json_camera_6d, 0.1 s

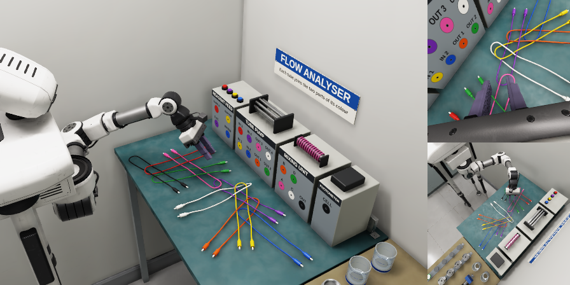R -15 37 1489, 58 75 31, -30 55 -78, 27. Base. Camera 1028, 0 -81 -58
{"arm": {"position": [-0.015, 0.037, 1.489], "rotation": [0.757, -0.363, -0.544, -0.296, 0.552, -0.780], "gripper": 0.027}, "base": [0.000, 0.000, 0.000]}

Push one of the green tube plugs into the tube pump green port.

{"arm": {"position": [-0.007, 0.046, 1.545], "rotation": [0.741, -0.530, -0.413, -0.030, 0.588, -0.809], "gripper": 0.027}, "base": [0.000, 0.000, 0.000]}
